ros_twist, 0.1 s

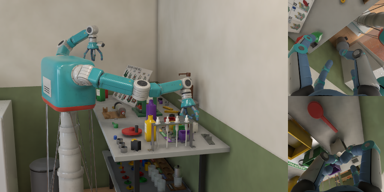R 566 -545 63, 0 -34 -94, 3 -94 34, 39, tips 0 12 107, 19 0 91, 0 64 123, -19 0 91. L 309 348 344, 0 0 -100, -12 -99 0, 26, tips 0 20 123, 65 0 123, 0 -20 123, -66 0 123. Base. Camera -662 -2252 646, 46 86 -21, 88 -47 0

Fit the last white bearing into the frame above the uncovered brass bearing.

right_twist: {linear: {x: -0.005, y: 0.002, z: -0.090}, angular: {x: -0.04, y: 0.01, z: -0.08}}
right_gripper: {position: 0.039}
right_thumb: {thumb_x: 0.000, thumb_y: 0.000, thumb_z: 0.000}
right_index: {index_x: 0.000, index_y: 0.000, index_z: 0.000}
right_middle: {middle_x: 0.000, middle_y: 0.000, middle_z: 0.000}
right_ring: {ring_x: 0.000, ring_y: 0.000, ring_z: 0.000}
left_twist: {linear: {x: 0.000, y: 0.000, z: 0.000}, angular: {x: 0.00, y: 0.00, z: 0.00}}
left_gripper: {position: 0.026}
left_thumb: {thumb_x: 0.000, thumb_y: 0.000, thumb_z: 0.000}
left_index: {index_x: 0.000, index_y: 0.000, index_z: 0.000}
left_middle: {middle_x: 0.000, middle_y: 0.000, middle_z: 0.000}
left_ring: {ring_x: 0.000, ring_y: 0.000, ring_z: 0.000}
cmd_vel: {linear: {x: 0.000, y: 0.000}, angular: {z: 0.00}}
